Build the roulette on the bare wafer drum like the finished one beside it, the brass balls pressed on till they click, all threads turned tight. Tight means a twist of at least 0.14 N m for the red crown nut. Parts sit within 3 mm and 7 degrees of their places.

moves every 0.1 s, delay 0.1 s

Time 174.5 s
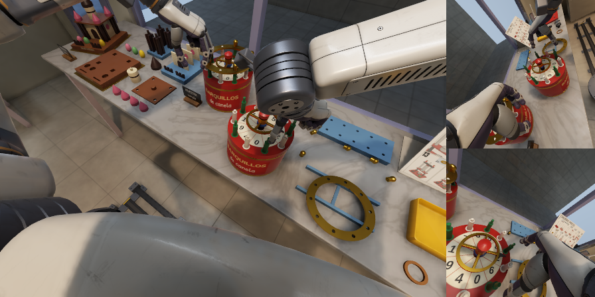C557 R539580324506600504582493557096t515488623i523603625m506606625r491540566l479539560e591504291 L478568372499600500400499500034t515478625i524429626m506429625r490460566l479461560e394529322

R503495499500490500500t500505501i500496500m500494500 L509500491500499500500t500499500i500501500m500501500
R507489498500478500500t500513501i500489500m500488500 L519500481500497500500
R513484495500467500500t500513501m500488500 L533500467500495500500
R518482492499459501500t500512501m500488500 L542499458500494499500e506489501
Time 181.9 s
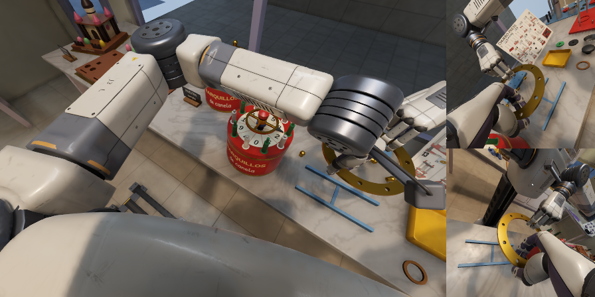C557 R596579319497600499409497460020t515529624i524564625m507565625r490542556l478542551e633533255 L558579302503600502409503459021t515472624i524436625m506436625r490457556l478458551e466542340

R445481537500502500500e479486542 L445480540e433506511
R440493535e477491542 L440493537500502500500
R439499534501502500500e474494543 L438499536
R439502533e470494543 L438501535500501500500
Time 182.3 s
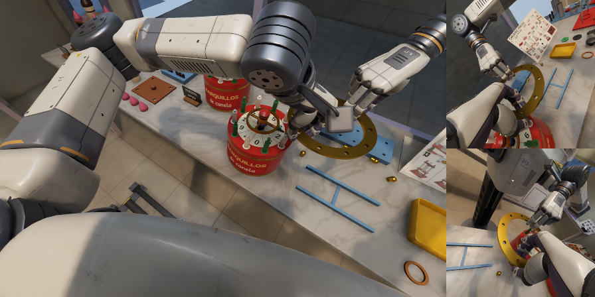C557 R573574334497600498408497462021t515529624i524564625m507565625r490542556l478542551e624528273 L535574318503600501408503462021t515472624i524436625m506436625r490457556l478458551e436545342

R440502532e467495541 L440503535500501500500
R444505530500501500500e466498538 L444506532500502500500
R452509526e470504531 L451509528
R469515516501501501500e481507520 L469514518
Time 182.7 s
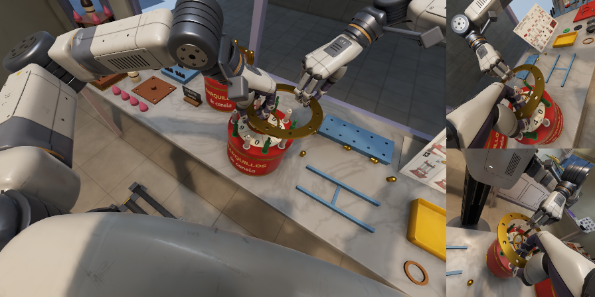C557 R550577346498600498407497463021t515529624i524564625m507565625r490542556l478542551e610528289 L512577331503600501407504464021t515472624i524436625m506436625r490457556l478458551e408551333

R487518507501501501500e493508509 L486518508
R499513501e499505503 L499513501
hold
hold
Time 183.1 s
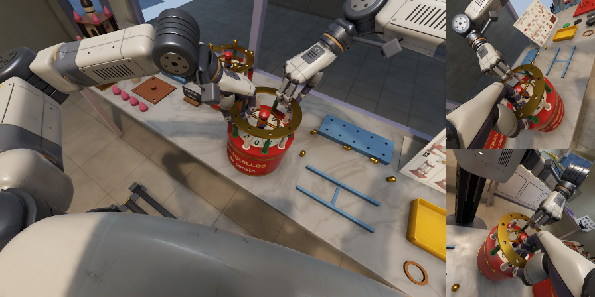C557 R546582348497600498407496464021t515529624i524564625m507565625r490542556l478542551e608530291 L508582333503600501407503464021t515472624i524436625m506437625r490457556l478458551e403554331

hold
Lt501483495i499508498
hold
hold
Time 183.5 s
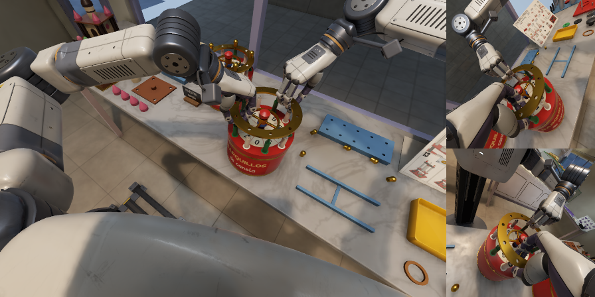C557 R546582348497600499407496464021t515529624i524564625m507565625r490542556l478542551e608530291 L508582333503600501407503464021t515472624i524436626m506436625r490457556l478458551e403553331

R501499499
hold
hold
hold
R500500500 L499500499
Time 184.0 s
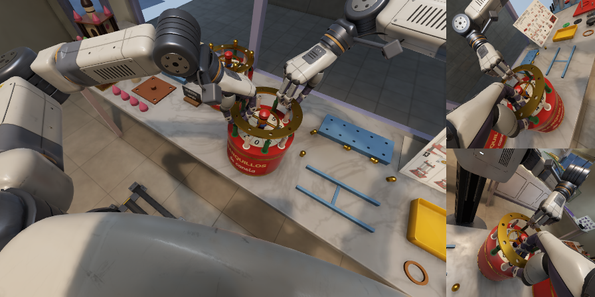C557 R547582348497600499407496464020t515529624i524564625m507565625r490542556l478542551e608530291 L508582333503600501407503464021t515472624i524435626m506436625r490457556l478458551e403553331

R500502499 L499502499501500500500
R499504499501499499500 L499504499
R500504499 L500505499
R500504499 L500505499
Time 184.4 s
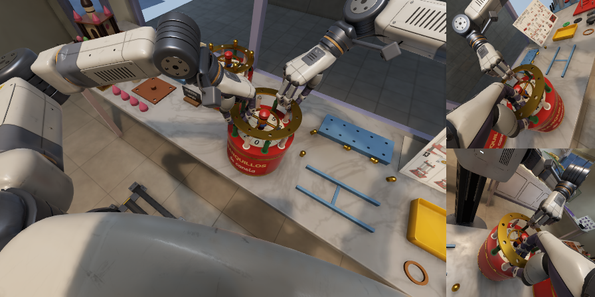C557 R547583348497600499407497464020t515529624i524564625m507565625r490542556l478542551e608530291 L508583333503600502407503464021t515471624i524435626m506436625r490457556l478458551e403554331

R500505500 L500505499
R500505500 L500505499
R500505500 L499505500
R500505499 L499505500
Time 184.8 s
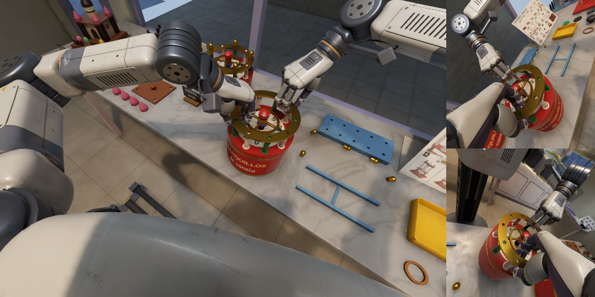C557 R547586348497600499407497463020t515529624i524564625m507565625r490542556l478542551e608532291 L508586333503600502407504464021t515471624i524435626m506436625r490457556l478458551e402556330

R500505499 L500505499
R500505499 L500505499
R500505500 L500505499
R500503500 L499503500
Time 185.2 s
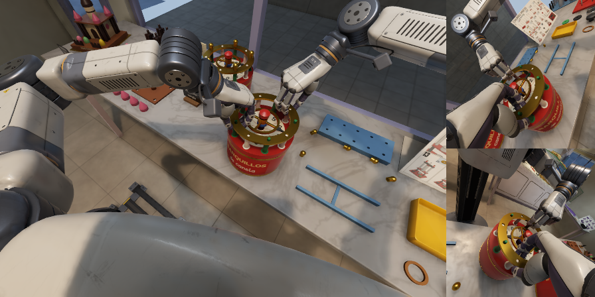C557 R547589348497600499407497463020t516529624i524564625m507565625r490542556l478542551e609533291 L508588333503600502407503464021t515471624i524435626m506436625r490457556l478458551e402557330

hold
L500501500t501485496i499510497
hold
Ri500495499m499493497r500501500 Li499509497m500507497
R500501500t500507498i500497499m499497498 Lt500493498i499504499m500503499
R500500500t500499500i500501500m500501500r500499500 L500500500t500501500i500499500m500499500
R500499500t500497500i500502500m500502500r500499500 L500499500t500502500i500497500m500497500
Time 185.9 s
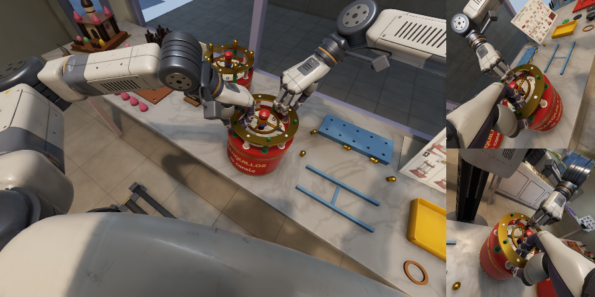C557 R547589348497600499407497463023t515528624i524566625m506566625r490542556l478542551e609533292 L508589333503600502407504464023t515473624i524434626m506435625r490457556l478458551e402557330

R500498500t500496500i500504500m501504500 L500498500t500504500i500496500m500496500
R500490500t500493500i500507500m500506500r500499502l500499502e499493499 L500490500t500507500i500493500m500492500r500502502l500501502
R500479500t500495500r500499504l500499503e499487497 L500479500t500506500m500494500r500501504
R500471500i500503500l501497504e498486498 L500471500t500503500i500497500r500502507l501502505
R500471500r500499506l501499505e498487498 L500471499l501501503
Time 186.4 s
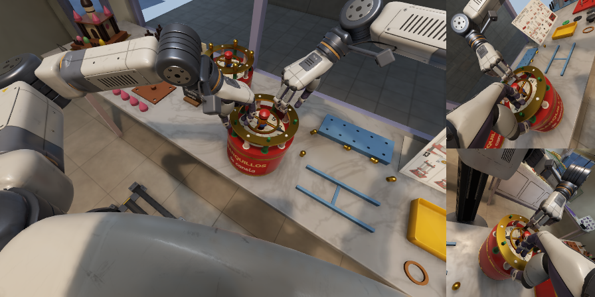C557 R547583348497600500407498463035t515522624i524572625m507572625r490541559l478541553e608529291 L508583333503600502407504464037t515479624i524427626m506428625r490458559l478459553e403554331

R500479500 L500479499r500500504l501502504
Rr500500504l500500503 L500490500r500500502l501502503
Rr500500502 Lr500500502
Rr500500502l500500502 Lr500500502l500500502
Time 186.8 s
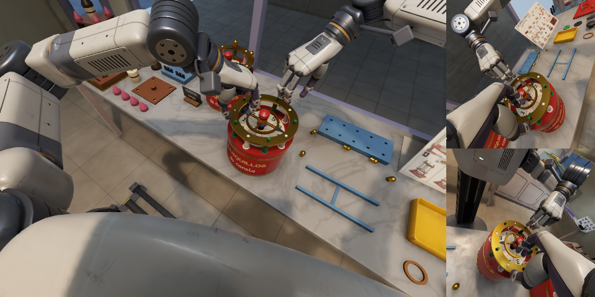C557 R547576348497600500407498463036t515521624i524572625m507572625r490540564l479540557e608527291 L508576333503600502407504464037t515479624i524427626m506427625r490459563l479461557e404551332

R500500500 Lr500500502
hold
Lr500501501
hold
R499500500
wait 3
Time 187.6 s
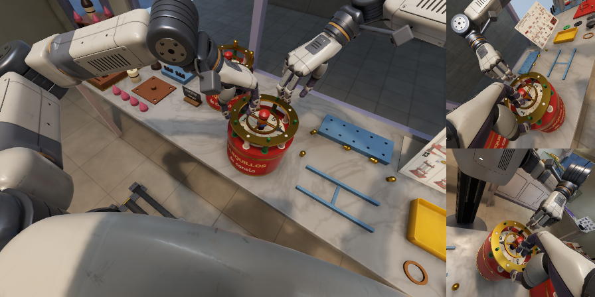C557 R546576348497600500407497463036t515521624i524572625m507572625r490540566l478540559e608527291 L508576333503600502407504464037t515479624i524427626m506427625r490460566l479461559e404551332

Rt500499500i500502501m500499500
Rt500491501i498511502m499489494
Rt500479501i496523501m498476477
Rt500471499i495527498m499473458
Rt500475498i494522497m502483461
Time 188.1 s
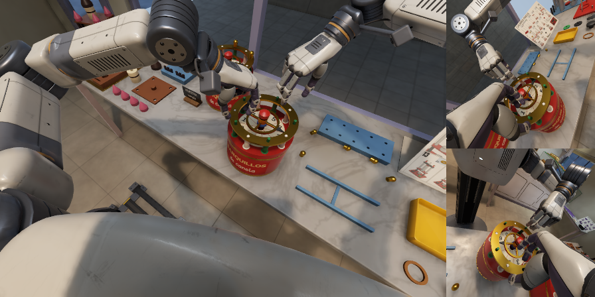C557 R546576348497600499407497463053t515502626i521594627m505548602r490540566l478540559e608527291 L508576333503600502407504464037t515479624i524427626m506427625r490460566l479461559e404551332

Ri495512497m501497476
Rm500500489
Rm500500495
hold
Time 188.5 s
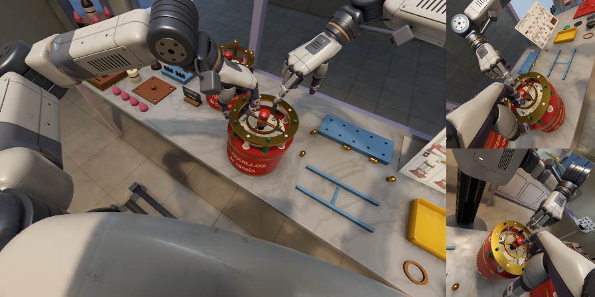C557 R546576348497600499407497463072t515488623i516606624m506544576r490540566l478540559e608527291 L508576333503600502407504464037t515479624i524427626m506427625r490460566l479461559e404551332

hold
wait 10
R502488500t500514502i500484502 L493498509500501500500
R505474499t500517502i500482502e502498497 L485496520500503500500
R507456498500501500500t500515501i500484501e501491496 L475493534500505501500
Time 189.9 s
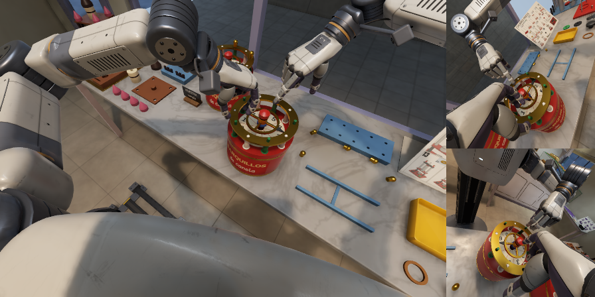C557 R547573348497600500407497463060t515495624i516597625m506544575r490540566l478540559e608526290 L506576336503600502407503464037t515479624i524427626m506427625r490460566l479461559e401551330

R509445497t500510500i500489500e497481495 L468491543499506501500
R510436497t500509500i500489500e493473495 L463489549499507501500
R512436496500500499500t500512500i500488500e491473495 L461490551499508501500
R524447493t500510500i500488500e498478491 L463490549500508501500
